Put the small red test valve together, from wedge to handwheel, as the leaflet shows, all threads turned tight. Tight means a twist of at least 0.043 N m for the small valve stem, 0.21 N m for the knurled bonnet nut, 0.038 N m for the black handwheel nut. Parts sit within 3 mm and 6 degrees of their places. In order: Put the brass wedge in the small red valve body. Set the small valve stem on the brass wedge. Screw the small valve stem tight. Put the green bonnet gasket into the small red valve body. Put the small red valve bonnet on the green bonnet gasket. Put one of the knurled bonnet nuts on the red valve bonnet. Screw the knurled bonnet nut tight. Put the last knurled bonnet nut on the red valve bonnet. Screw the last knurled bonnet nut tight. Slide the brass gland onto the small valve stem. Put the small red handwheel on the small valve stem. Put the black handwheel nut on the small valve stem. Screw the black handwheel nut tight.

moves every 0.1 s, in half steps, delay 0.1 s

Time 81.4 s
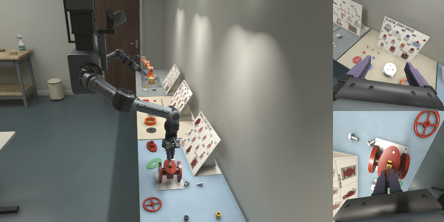C524 R514716565500600499410500456012e452616542 L458657811568564535545500411094e342639794

R500500500500602500500
R500500500500602500500e500504500
R500500500500600500500
R500500500500600500500
R500500500500600500500
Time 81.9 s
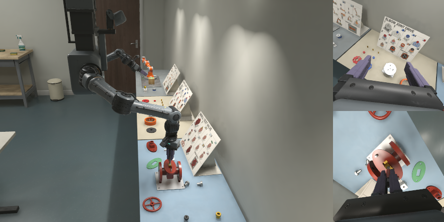C524 R514716565500600500413500550012e451618542 L458658811568564535546500411094e342639795

R500500500500602500500
R500500500500602500500
R500500500502602499500
R500500500502602499500
R500500500501594502500e501502502
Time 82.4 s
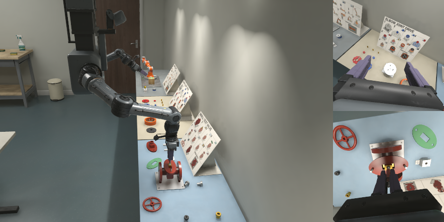C524 R514716565500600500492500600013e449622542 L458657811568564535545500411094e342639795

R501500502501558502500
R501500502500520500500
hold
hold
R500500500500500500511
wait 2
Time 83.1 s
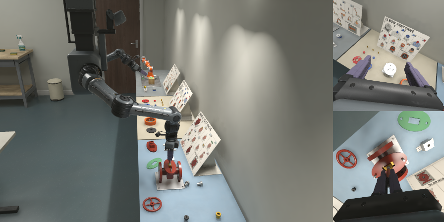C524 R514716565500600500527500596012e450623542 L458657811568564535545500411094e342639795

hold
R500500500500494500500
R500500500500456500500
R500500500500418500500
R500500500500402500500
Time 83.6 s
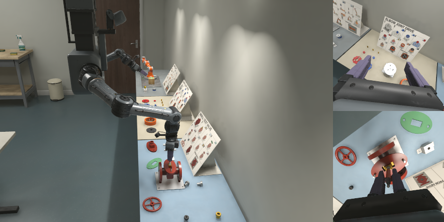C524 R514716565500600500513500599023e450622542 L458657811568564535545500411094e342639795

R500500500500398500500
R500498500500398500500
R500500500500398500500
R500500500500398500500e504484500
R500500500500398500500
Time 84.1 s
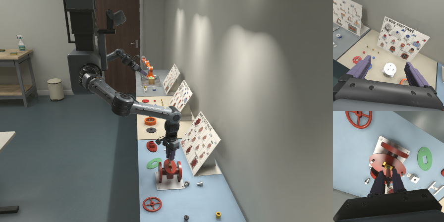C524 R514716565500600500426500567023e450620542 L458657811568564535545500411094e342639795

R500500500500398500500
R500500500500398500500
R500500500500398500500
R500500500500398500500e505484502
R500500500500398500500
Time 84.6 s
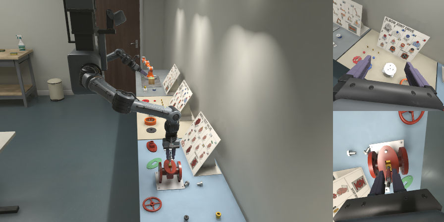C524 R514716565500600500403500475023e451617542 L458657811568564535545500411094e342639794

R502496499500406500500
R500480500500442500500
R500458500500480500500
R499442498
R500436500
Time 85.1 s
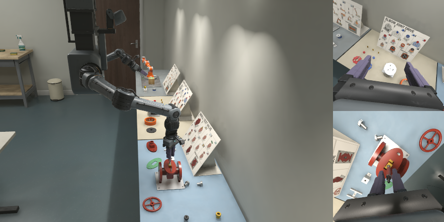C524 R514711565500600500439500421023e451612541 L458657811568564535545500411094e342638794

R501430502e495466491
R500430500e495456493
R499446498e496464495
R500468500e499478496
R498488501e501488502
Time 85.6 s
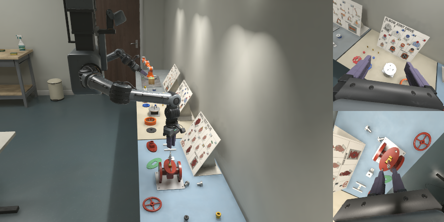C524 R514694564501600500439500421023e449603539 L458657811569564535545500411094e342639794

Re500496500
hold
hold
hold
B501506497
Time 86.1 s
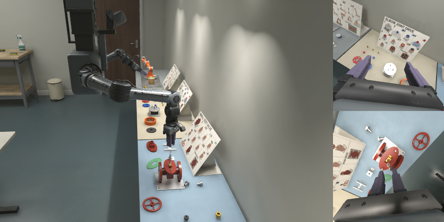C524 R514692565500600500439500421023e449602539 L458657811568564535546500411094e342639795

B503517493
B506528488
B508538483
B510547479
R501500502 B511554476
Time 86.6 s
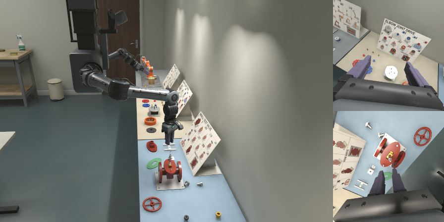C524 R511692571500600500436500423023e445602548 L464658820570564532542500409094e348639807

B512559473
B513561472
B514562472
B513560473
B512556475
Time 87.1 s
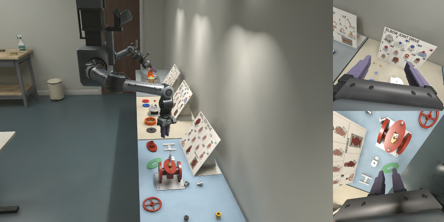C524 R505692591500600500428500430023e437602575 L484658843573564525533500406094e366639843

B510549478
B509542481
B507533485
B504522490
B502511495
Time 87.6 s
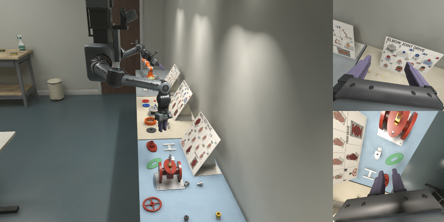C524 R501692608500600500423500436023e432602597 L501657861574564519525500403094e384639869

hold
hold
hold
hold
hold
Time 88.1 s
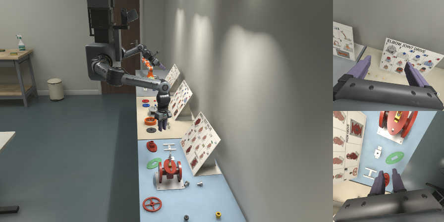C524 R501692609500600500422500437023e432602599 L503658862575564518524500403094e386639872

hold
R500500500500464500500e503484503
R500500500500430500500
R502498499500420500500
R497502499500418500500
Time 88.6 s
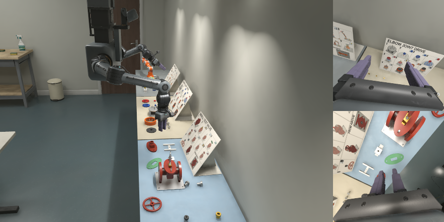C524 R501692609500600500442500419023e432599599 L503657862575564518524500403094e386639872

R500500500500418500500e501486502
R500502500500424500540
R497510499505448496540
R494522500510472492540
R489534498514480491540
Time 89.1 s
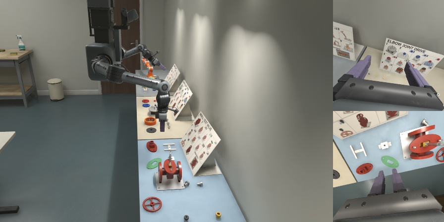C524 R501693609501600501507501400023e432598599 L503657862575564518524500403094e386639872

R490542497517478487540
R489546498518476485540
R487546499517476483540
R489546498516476481531
R489546498516476479500
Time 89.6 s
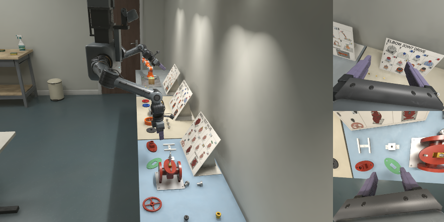C524 R498704609512598517530513405065e423604595 L503657862575564518524500403094e386639872

R489546498516476479500
R486546497516478479500
R488546496515478477500
R486546497515478477500
R488544496512478476500
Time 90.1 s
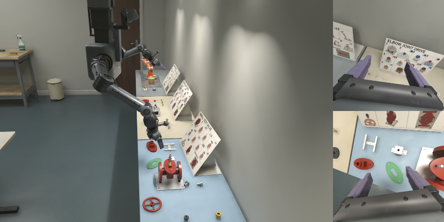C524 R494717608524590535554518418093e415610592 L503657862575564518524500403094e386639872

R488544496512480474500
R486544497512480474500
R486544497512480474500
R489544498512482474500
R489542498509482473500
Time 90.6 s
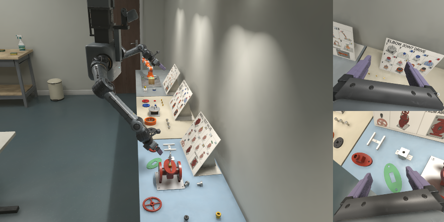C524 R491730607535578552573511433093e414619593 L503657862575564518524500403094e386639872

R489536498508486476500
R493528498506490483500
R495518498504494488500
R497508499
R497504499501500497500
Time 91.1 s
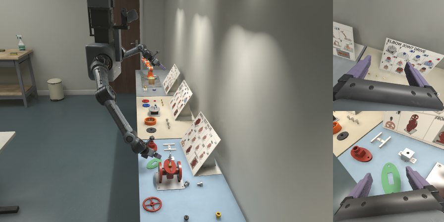C524 R488739606542567562582501443093e416630596 L503657862575564518524500403094e386639872

hold
hold
hold
R505516507
R509534514498500501500
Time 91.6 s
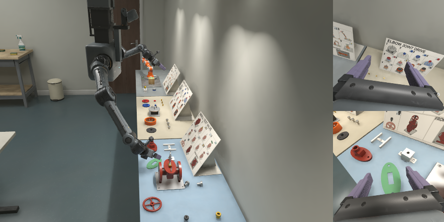C524 R488739606543566562582500443093e416631596 L503657862575564518524500403094e386639872

R508542516
R507540512
R502540506
R503536503500500500500
R503530503
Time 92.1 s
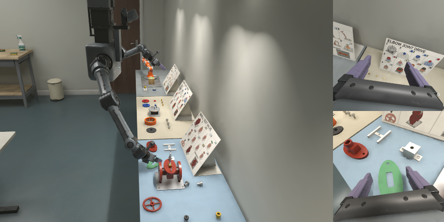C524 R490751609542566562582500443093e420640601 L503657862575564518524500403094e386639872

R501520502
R500512500
R502508499
hold
hold
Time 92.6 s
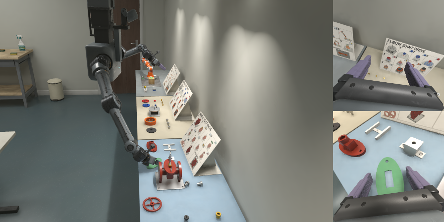C524 R490755610542566562582500443093e421646605 L503657862575564518524500403094e386639872

hold
R500500500500500500460
R500500500500500500460
R500500500500500500460
R500500500500500500460
R500500500500500500460
R500500500500500500490
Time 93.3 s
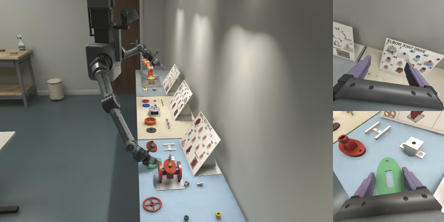C524 R490755610543566562582500443074e421646605 L503657862575564518524500403094e386639872

R500500500500500500490
R500500500500500500490
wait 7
R499500498
hold
hold
hold
R500478500
R502454499499500503500
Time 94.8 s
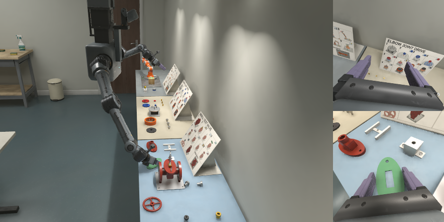C524 R490755610542566562582500443074e421646605 L503657862575564518524500403094e386639872

R504438492497508510500
R503434490497516516500
R501442491495522521500
R503454490494524524500
R505460490494526524500
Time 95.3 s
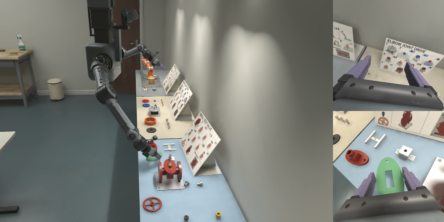C524 R491739608541574553573508432074e417627595 L503658862575564518524500403094e386639872

R504460488493528522500
R504460488493530520500
R506460487493530520500
R507460489493530520500
R506458487492532518500
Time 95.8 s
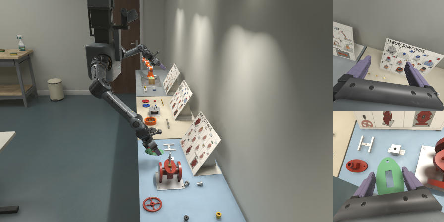C524 R492727604538585536549515414074e410617592 L503657862575564518524500403094e386639872

R504458488493532515500
R504460488492532514500
R507460489490532512500
R506458487490534512500
R504458488492534512500
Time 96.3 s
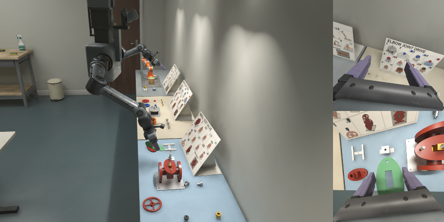C524 R493716601534592517517512402074e406612590 L503657862575564518524500403094e386639872

R504458488491534510500
R506460487490534508500
R506460487489534506500
R507460485489534504500
R506464483489534504500
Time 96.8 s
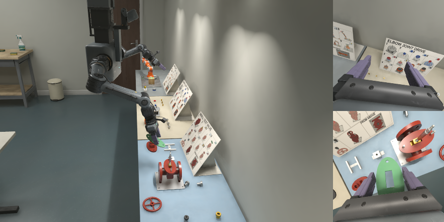C524 R495704597530595498483503402074e406609590 L503657862575564518524500403094e386639872

R510466481488536502500
R510470481488536502500
R511472479487534500500
R514474475487534499500
R515478473486534497500
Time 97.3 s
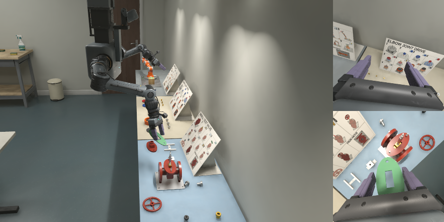C524 R497696592524594478451492413074e412607591 L503657862575564518524500403094e386639872

R517482470488534496500e536490510
R518488468487534494500e537492512
R520490463485534493500e539496513
R522496462484532491500
R524498461486532490500
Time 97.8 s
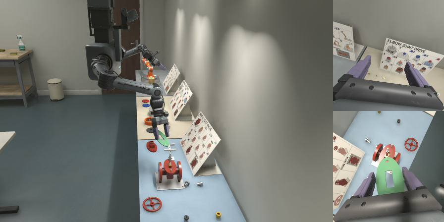C524 R502692582519589458425486436074e421605594 L503657862575564518524500403094e386639872

R523502459485532489500
R524502461482530487500
R522506462482530487500
R523506464484528485500
R523510464483528483500
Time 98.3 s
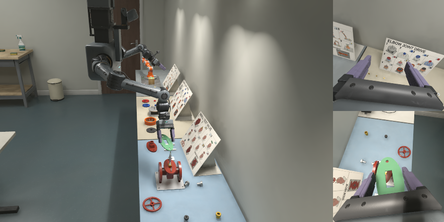C524 R509693571513579441408488463074e433608599 L503657862575564518524500403094e386639872

R521514464483528483500
R518518470484524485500
R515518473486520486500
R510518481489514489500
R505518492
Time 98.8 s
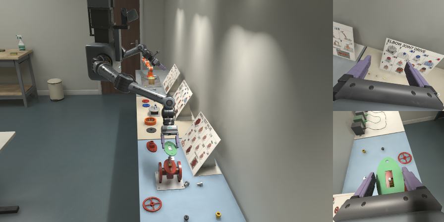C524 R514697562509568427401498487074e443613606 L503657862575564518524500403094e386639872

R501512497499502498500
R499504498
hold
hold
R501504502498500501500
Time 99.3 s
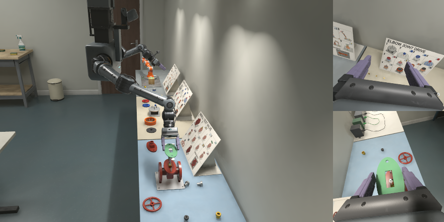C524 R514699562508567426401500489074e444615607 L503657862575564518524500403094e386639872

R498512501
R498526501
R500538500
R500544500
R500546500
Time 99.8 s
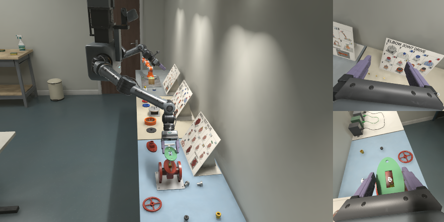C524 R514706562508567426401499489074e446618609 L503657862575564518524500403094e386639872

R500548500
R500544500
R501534502
R500522500e508508510
R500510500
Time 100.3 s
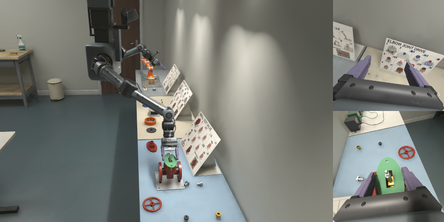C524 R514717562508567426401499489074e448625613 L503657862575564518524500403094e386639872

hold
hold
R500504500
R498510501
R498516501
R500518500
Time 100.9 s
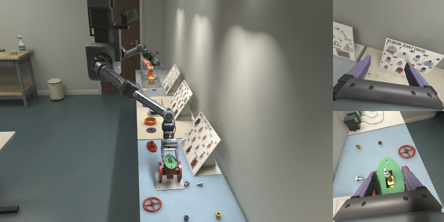C524 R514719562508567426401500489074e449626614 L503657862575564518524500403094e386639872

R501518502
R501518502
R500520500
R500518500
R501514502
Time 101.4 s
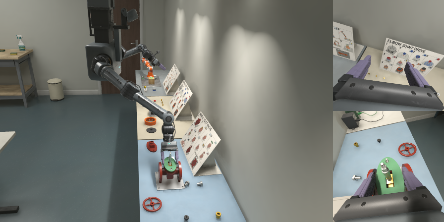C524 R514724562508566426401499489074e450630617 L503657862575564518524500403094e386639872

R500510500
hold
hold
R500502500500500500510
R500502500500500500507
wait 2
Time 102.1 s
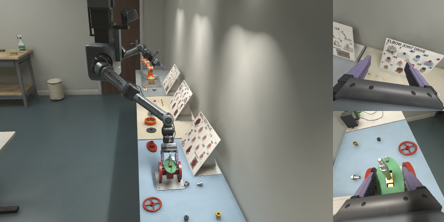C524 R514727562508566426401500489074e451632618 L503657862575564518524500403094e386639872

hold
hold
hold
hold
R499496503
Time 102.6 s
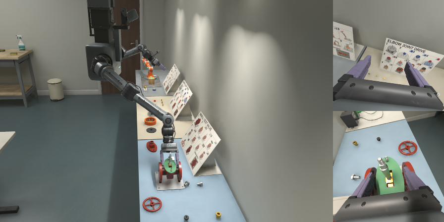C524 R514727562508567426401500489081e451632618 L503657862575564518524500403094e386639872

R499480509
R498460518
R498442529
R496432540
R491438555504494505500
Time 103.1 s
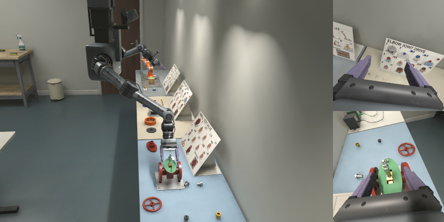C524 R513719566508566426401500489081e448626614 L503657862575564518524500403094e386639872

R483454564509484507497
R479482563512478510500e471468468
R478508560515472511500e472482476
R479520559515470511500e469488475
R478522555515468511500
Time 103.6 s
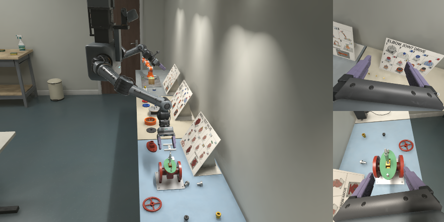C524 R509710583515573434404495472081e441617606 L503658862575564518524500403094e386639872

R478524555514468510500
R478524555514468508500
R479522557513466506500
R479522557512466504500
R478522555510466503500
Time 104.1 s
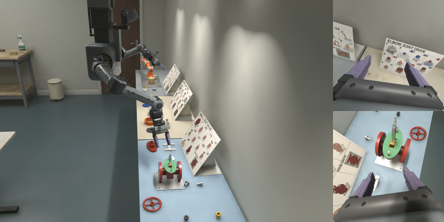C524 R503716598527583450418492443078e432616599 L503657862575564518524500403094e386639872

R479520557509464501500
R481520556509464501500
R478520555508466499500
R479518557507466497500
R478520555507464497500e475496490
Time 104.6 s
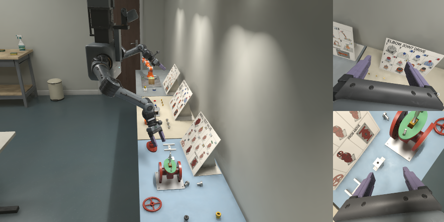C524 R498722614540586469442497419078e423616595 L503657862575564518524500403094e386639872

R480520555505464496500e476502492
R481518556504464494500e476506492
R477520558504466492500e478508493
R479518557503466490500e476514494
R478518555502464489500e475520496
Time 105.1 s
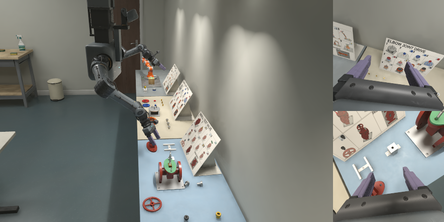C524 R492727630551585488473503404078e417617593 L503658862575564518524500403094e386639872

R478518555501466487500e480522499
R476518556501466487500e485524501
R479516557501466485500e488526502
R478516555498468484500
R478516555498470484500
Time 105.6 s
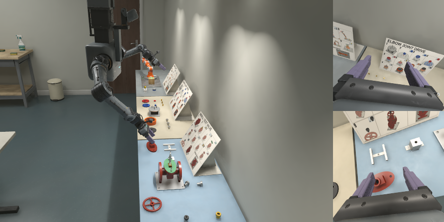C524 R486732646562578507506504400078e412624593 L503657862575564518524500403094e386639872

R482514548499474485500e496528506
R486512537499478485500
R489508523498486490500
R494504513499492496500
R498502507
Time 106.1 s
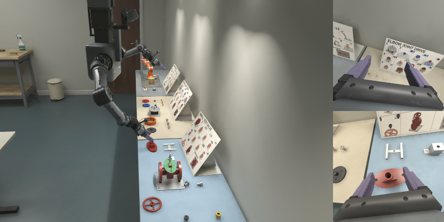C524 R481735657568570520528500404078e412631595 L503658862575564518524500403094e386639872

hold
hold
hold
R508518504502500499500
R515536507
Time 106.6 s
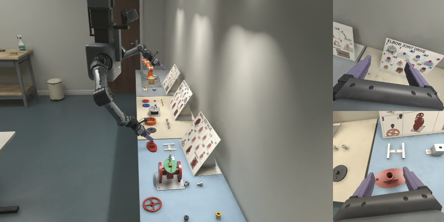C524 R481736658568570521530500404078e412631595 L503657862575564518524500403094e386639872

R515542507
R510540505
R505540502
R505536502
R503528501
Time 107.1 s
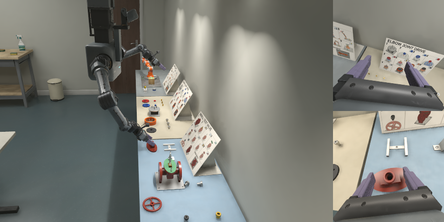C524 R484747660568570522530501405078e418639600 L503657862575564518524500403094e386639872

R502520499
R502514499
R500508500
hold
R500500500
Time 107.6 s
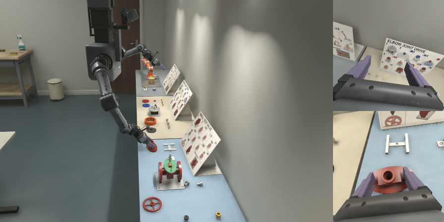C524 R484752660568570522530500404078e420642602 L503657862575564518524500403094e386639872

R500500500500500500460
R500500500500500500460
R500500500500500500460
R500500500500500500460
R501500502500500500460
R501500502500500500490
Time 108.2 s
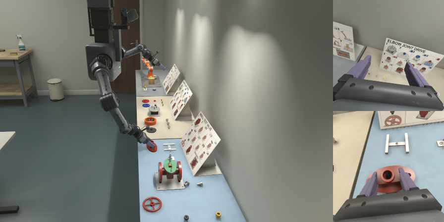C524 R484752660568570521530500404056e420642602 L503658862575564518524500403094e386639872

R501500502500500500490
R501500502500500500490
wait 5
R501478502
R501454502
R506426498
R502408495
